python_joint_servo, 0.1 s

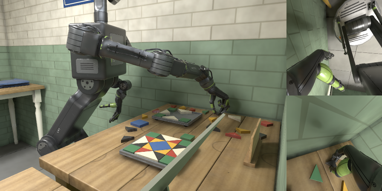R joints 74 -8 -93 52 46 -57 59, 593 129 842, 1 0 -100, 97 26 1, 17, tips 15 31 124, 24 62 126, 6 64 125, -10 40 61, -21 40 55. L joints -60 3 -2 141 0 -108 26, -62 194 755, -86 -22 -46, -38 -32 87, 96, tips 15 12 123, 21 -106 124, 4 -106 125, -13 -107 122, -28 -104 102. Torso joints 421. Base. Camera 478 -936 1135, -25 95 -21, 97 26 0
right.servo_j([1.291, -0.139, -1.622, 0.905, 0.798, -0.988, 1.028])
right.gripper.move(0.017)
right.move_thumb(0.015, 0.031, 0.124)
right.move_index(0.024, 0.062, 0.126)
right.move_middle(0.006, 0.064, 0.125)
right.move_ring(-0.010, 0.040, 0.061)
right.move_little(-0.021, 0.040, 0.055)
left.servo_j([-1.053, 0.049, -0.039, 2.463, 0.000, -1.883, 0.454])
left.gripper.move(0.096)
left.move_thumb(0.015, 0.012, 0.123)
left.move_index(0.021, -0.106, 0.124)
left.move_middle(0.004, -0.106, 0.125)
left.move_ring(-0.013, -0.107, 0.122)
left.move_little(-0.028, -0.104, 0.102)
torso.move(0.421)
base.move(0.000, 0.000, 0.000)

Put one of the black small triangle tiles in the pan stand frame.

right.servo_j([1.312, -0.115, -1.608, 0.961, 0.802, -1.024, 1.038])
right.gripper.move(0.003)
right.move_thumb(0.015, 0.038, 0.122)
right.move_index(0.023, 0.059, 0.124)
right.move_middle(0.006, 0.060, 0.124)
right.move_ring(-0.010, 0.040, 0.060)
right.move_little(-0.020, 0.039, 0.054)
